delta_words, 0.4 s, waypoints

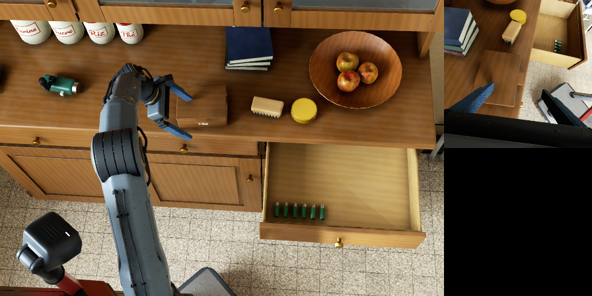R -224 1621 873, 50 87 1, 1 1 -100, 128. Camera 2593, -6 90 42, 100 7 0

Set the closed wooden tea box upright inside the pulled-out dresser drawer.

R left 20 up 14 away 65 tipaway 0
